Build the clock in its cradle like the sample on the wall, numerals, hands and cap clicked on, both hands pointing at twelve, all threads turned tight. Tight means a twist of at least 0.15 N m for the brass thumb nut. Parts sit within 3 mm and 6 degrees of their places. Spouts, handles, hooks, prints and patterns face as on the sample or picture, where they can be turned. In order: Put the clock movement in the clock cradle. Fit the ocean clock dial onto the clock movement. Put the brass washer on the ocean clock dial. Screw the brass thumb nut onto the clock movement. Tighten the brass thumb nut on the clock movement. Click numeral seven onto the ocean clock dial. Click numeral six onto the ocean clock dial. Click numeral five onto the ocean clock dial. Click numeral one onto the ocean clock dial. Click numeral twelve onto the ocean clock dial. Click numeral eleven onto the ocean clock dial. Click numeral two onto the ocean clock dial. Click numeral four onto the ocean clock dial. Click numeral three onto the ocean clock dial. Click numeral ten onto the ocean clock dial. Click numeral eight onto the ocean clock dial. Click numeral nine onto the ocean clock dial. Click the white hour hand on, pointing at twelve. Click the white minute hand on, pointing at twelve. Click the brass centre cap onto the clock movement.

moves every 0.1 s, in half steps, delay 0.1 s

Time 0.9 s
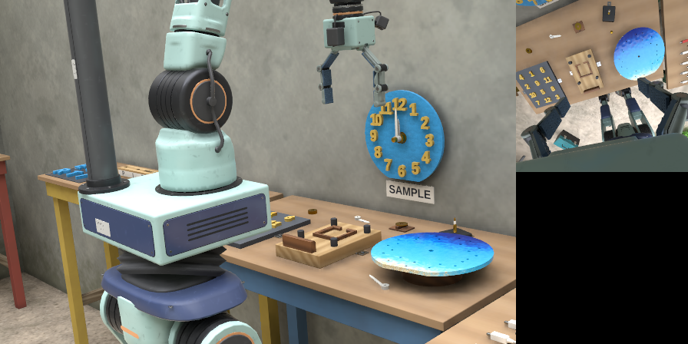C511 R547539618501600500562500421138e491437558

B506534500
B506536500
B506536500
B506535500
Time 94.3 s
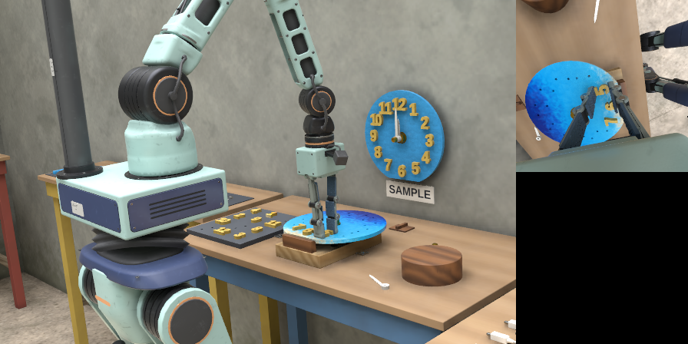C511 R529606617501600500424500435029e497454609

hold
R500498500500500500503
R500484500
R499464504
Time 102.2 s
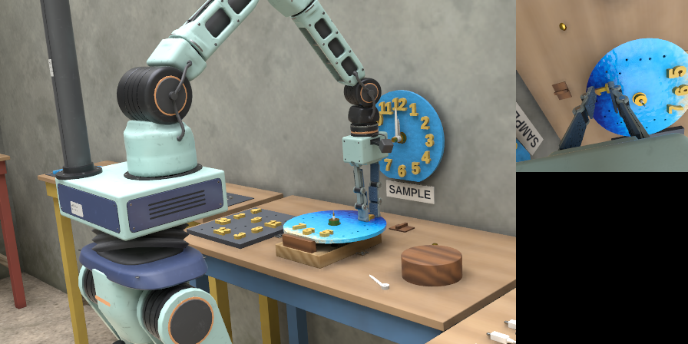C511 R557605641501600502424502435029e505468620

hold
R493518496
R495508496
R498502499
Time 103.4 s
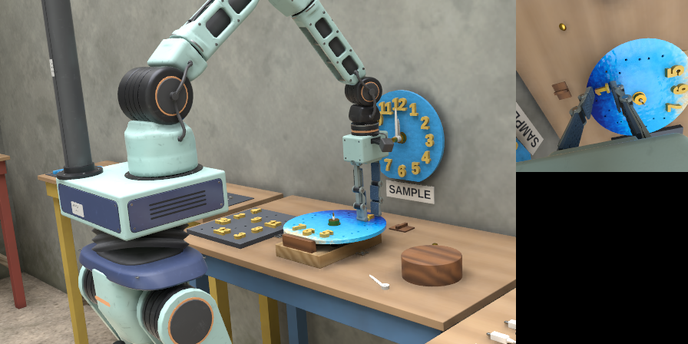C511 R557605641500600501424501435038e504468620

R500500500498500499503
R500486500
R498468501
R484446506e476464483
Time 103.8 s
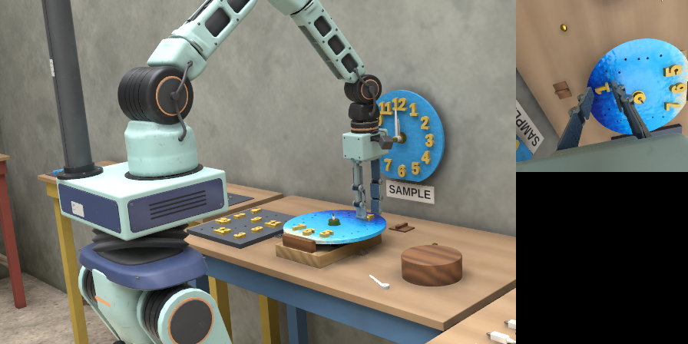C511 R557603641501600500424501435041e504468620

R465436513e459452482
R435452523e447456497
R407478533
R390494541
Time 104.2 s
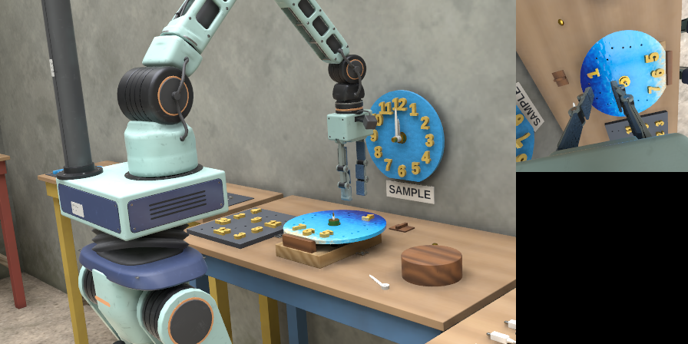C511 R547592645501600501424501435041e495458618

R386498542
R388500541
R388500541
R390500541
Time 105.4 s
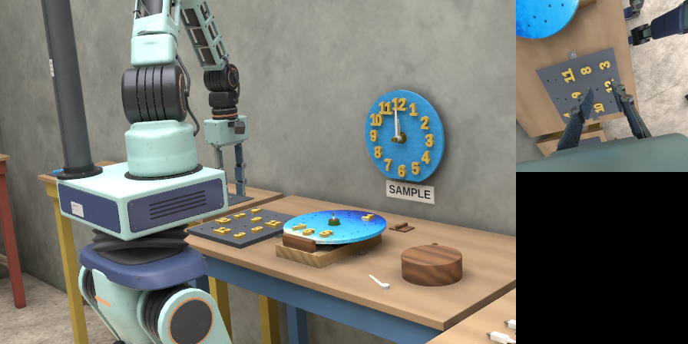C511 R474595672500600500424500435041e454451628

R472572511
R491558504
R500532500
R501514498
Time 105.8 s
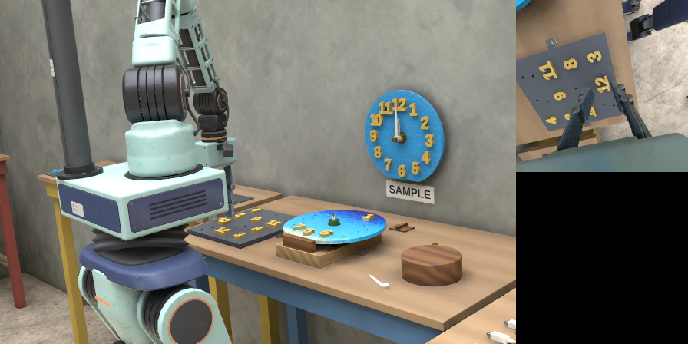C511 R469608675500600500424500435041e452460638

R500506500
hold
hold
hold
R500516500
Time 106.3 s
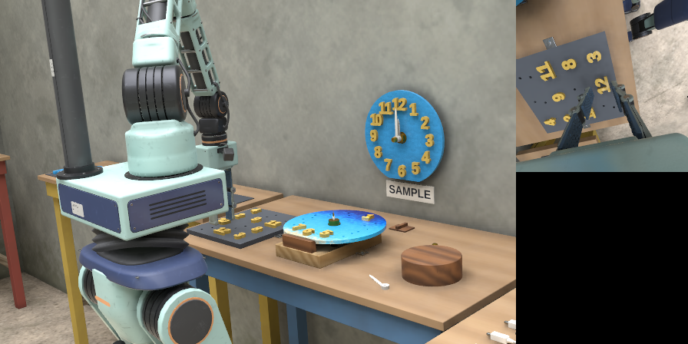C511 R469609675500600500424500435041e453461639

R498530501
R498532501500498500500
R500524500
R502514501500500500500
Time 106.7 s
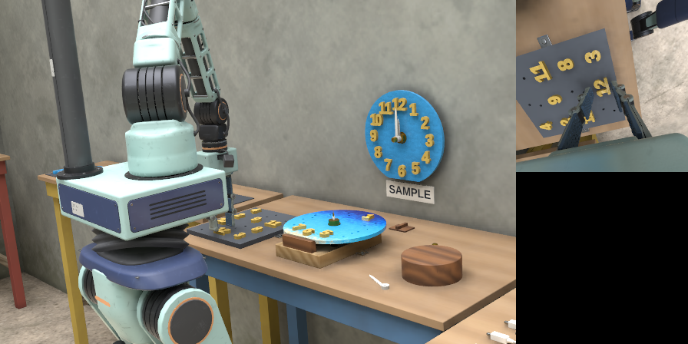C511 R468614675500600500424500435041e453464642

hold
hold
R501500498500500500460
hold
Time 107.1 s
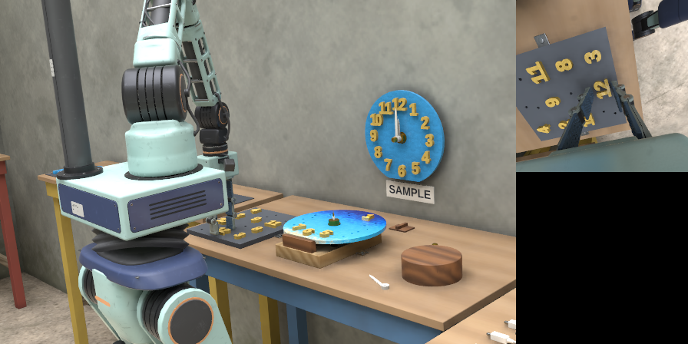C511 R468616675500600500424500435041e454466643

hold
hold
hold
hold
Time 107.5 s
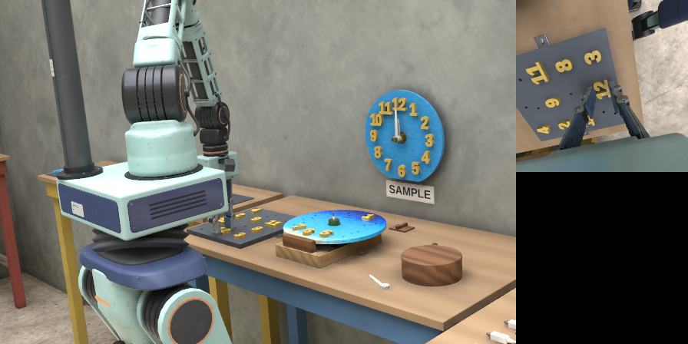C511 R469616675500600500424500434030e454466643

hold
hold
R500484500
R500466500
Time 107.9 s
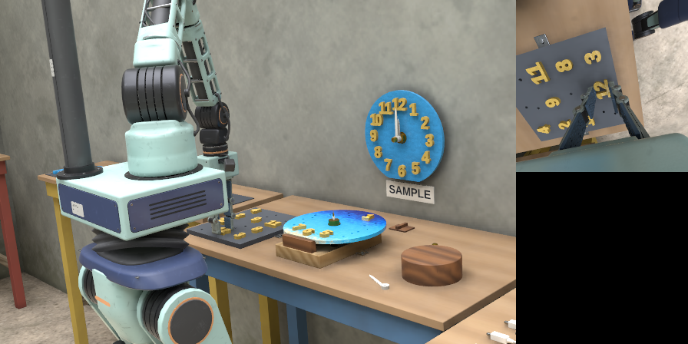C511 R469616675500600500424500434029e454466643

R507436498
R520416495
R551422488
R581444480
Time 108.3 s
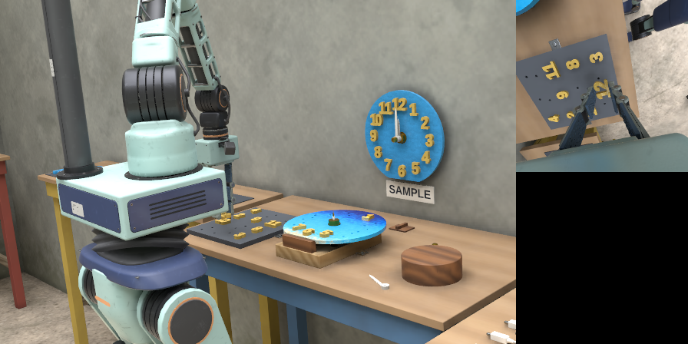C511 R471603674500600501424500435029e452457635

R603472474
R611494470
R617502469
R615504469e572510490
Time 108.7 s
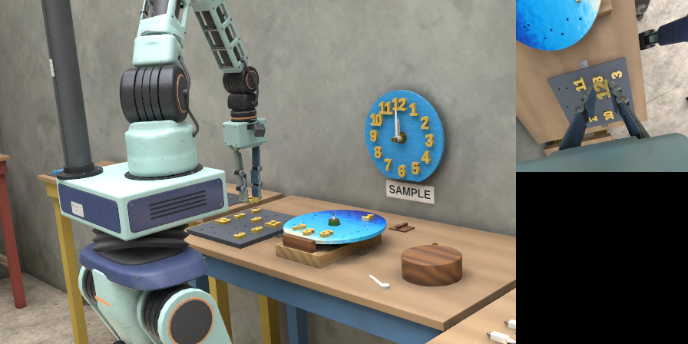C511 R491596668500600500424500435029e463453629

R613504470
R617504469
R615502471
R613502470
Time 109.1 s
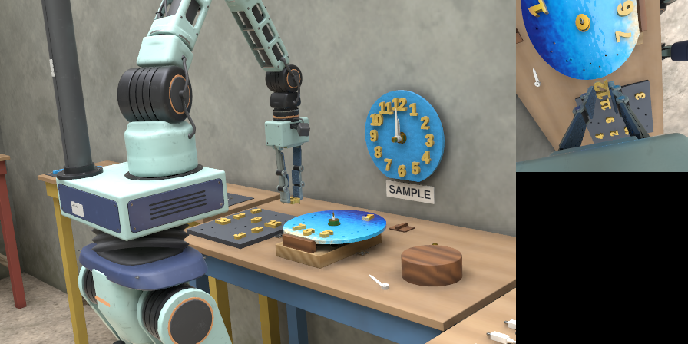C511 R517596661500600500424500434029e479456627

R615502469
R612504472
R597510476502502499500
R579516479
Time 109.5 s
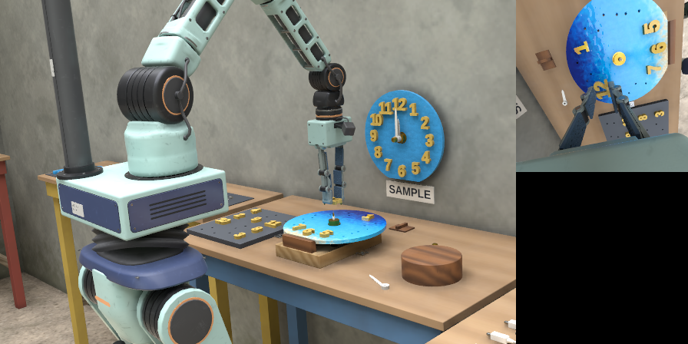C511 R541597655499600500424499434029e492461624

R543520488501500498500
R518520495
R502514501
R500506500
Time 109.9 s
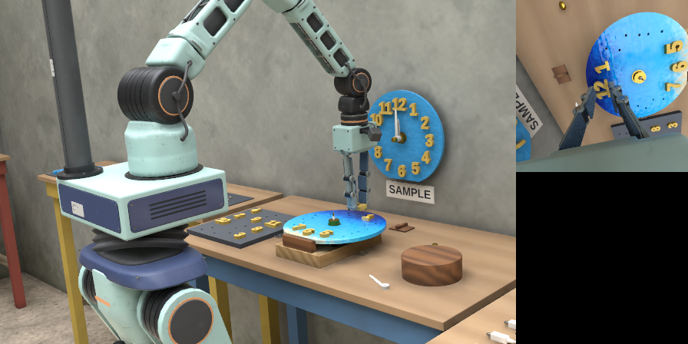C511 R553601651500600500424500435029e500467624

hold
hold
hold
R498506499
R498510499498498499500
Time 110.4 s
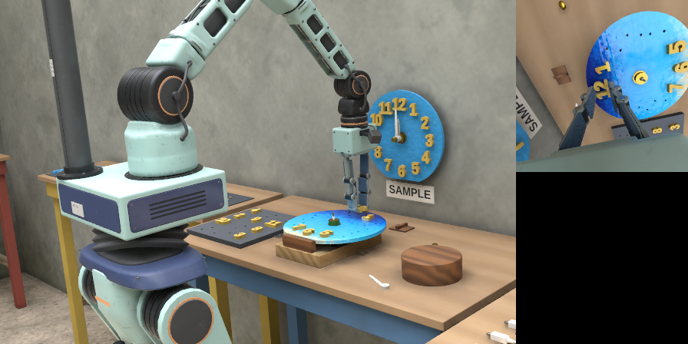C511 R553602651500600500424501435029e500467624

R498512499
R499510502
R498510499
R495512496
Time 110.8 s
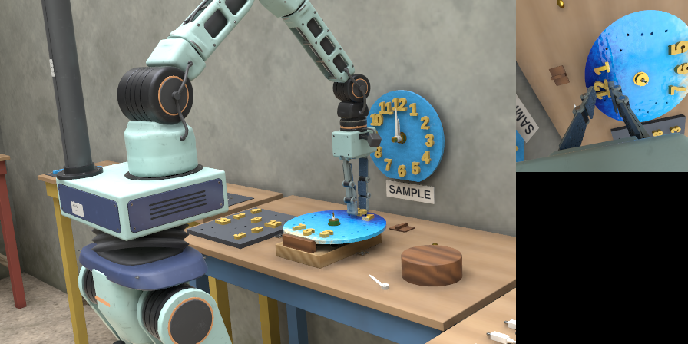C511 R553604651501600499425500434029e501469625

R493516494
R490522491
R490528491
R488530490
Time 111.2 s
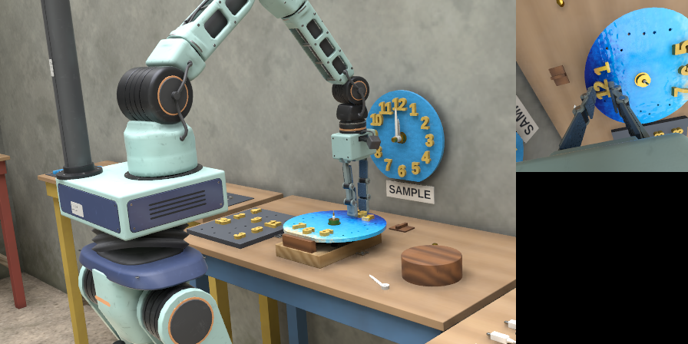C511 R553605651502600501425502434029e501469625

hold
hold
R490516491
R493506494
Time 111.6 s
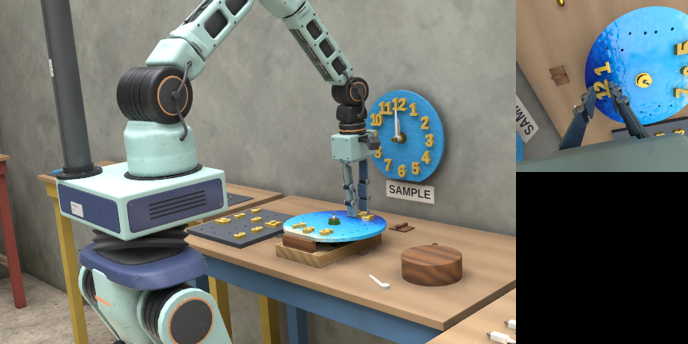C511 R553605651502600501425502434029e501469625

R495500496
R498496499
hold
hold
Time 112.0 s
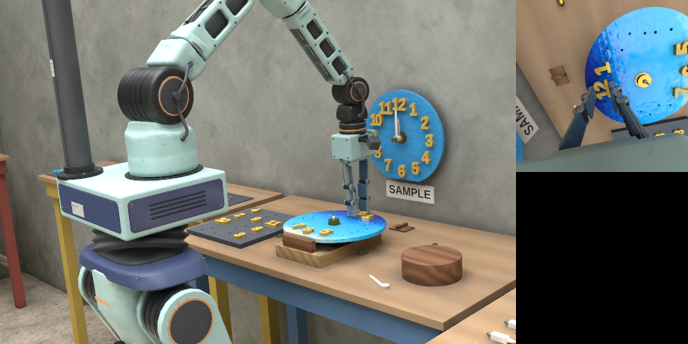C511 R553605651502600501425502434029e501469625

hold
R498496499499500502510
R498496499499500502509
hold
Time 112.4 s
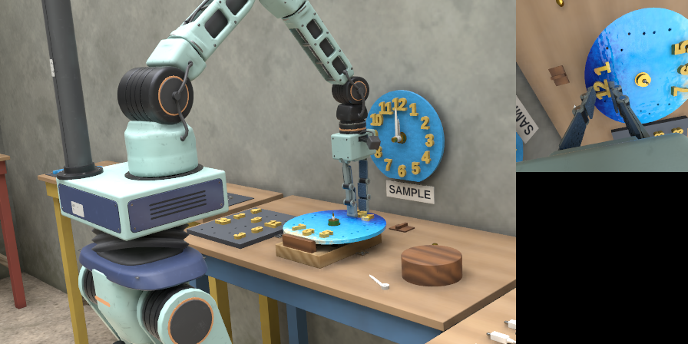C511 R552605651501600501425502434034e501469625

hold
R500494500499500502503
R499476502
R483470510
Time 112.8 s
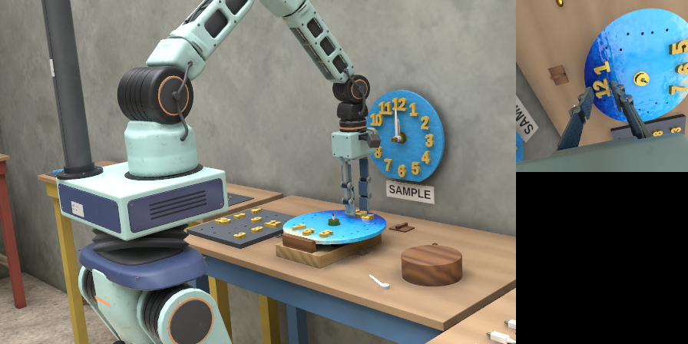C511 R552603651500600500425500434042e501468625

R453480524
R425490543
R403496555
R390498562
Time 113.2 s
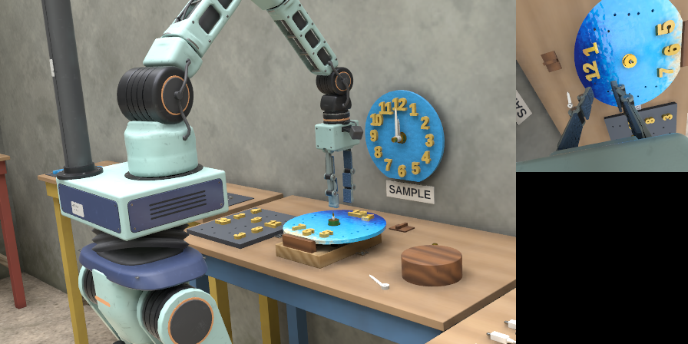C511 R540599658500600500425501434041e494464626

R389500561
R388500563
R390500562
R401514555499502502500
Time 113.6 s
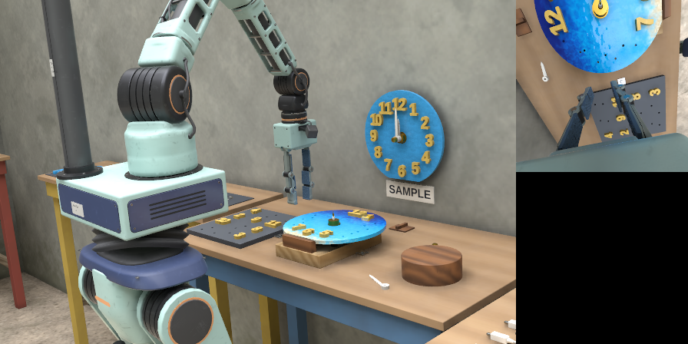C511 R516599672500600500425501434041e479461633

R428540540
R457550525
R480544511
R497526503
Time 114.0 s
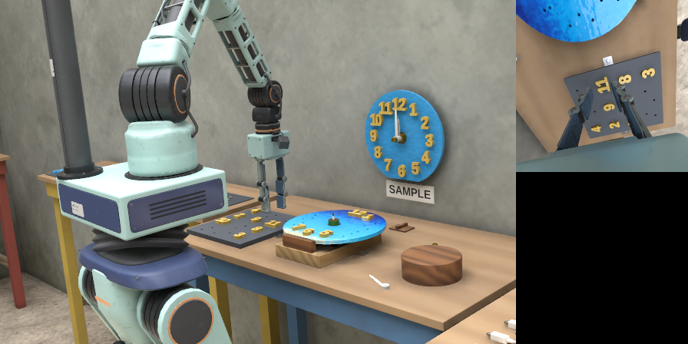C511 R502607680500600500424500435041e470465640

R500512500
R500504500
hold
hold
R501514498
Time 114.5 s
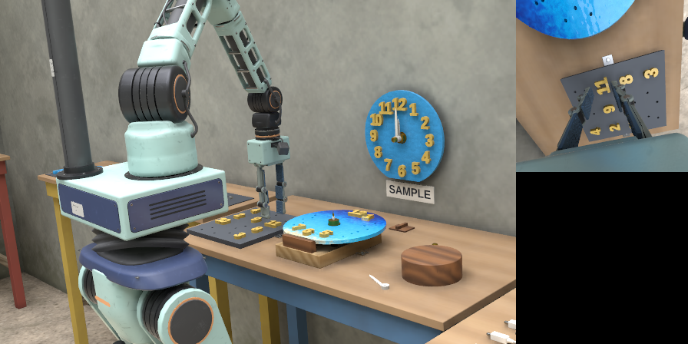C511 R502610680500600500424500435041e471468642

R502528499500498500500
R502530499
R500522500
R500514500
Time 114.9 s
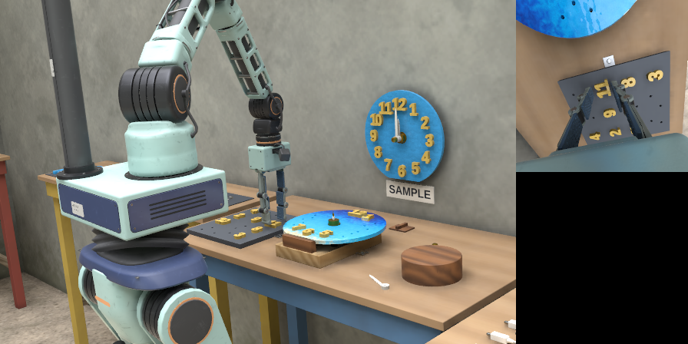C511 R502614680500600500425500434041e473471643

R500506500
hold
hold
R500500500500500500460
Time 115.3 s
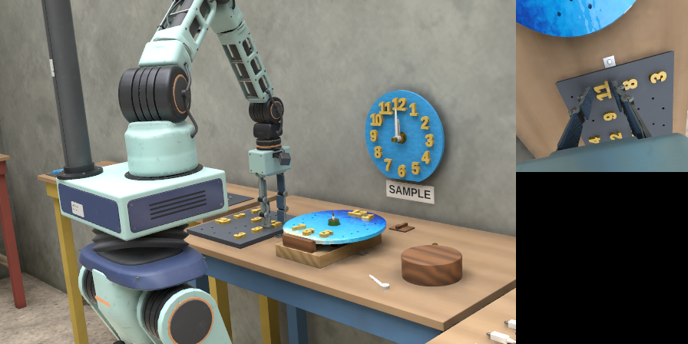C511 R502616680500600500425500434042e473472644

hold
hold
hold
hold
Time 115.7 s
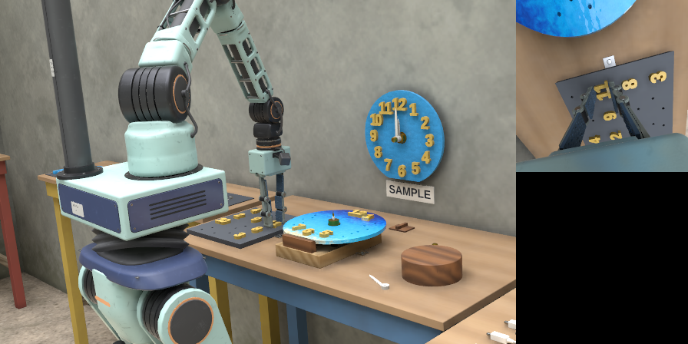C511 R502616680500600500425500434030e473472644

hold
hold
hold
R500484500
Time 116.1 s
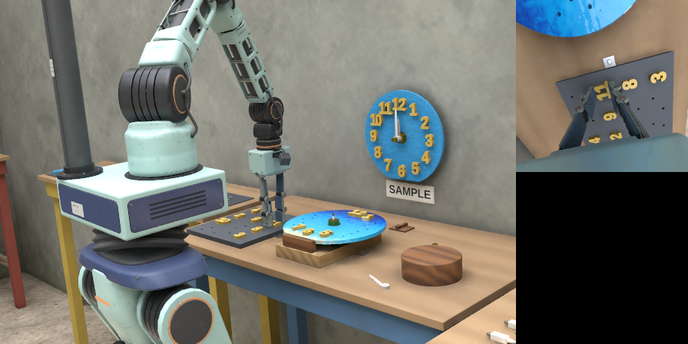C511 R502616680500600500425500434029e473472644

R502464499
R507436496e492456469
R519416491e493446458
R547422476e509452455
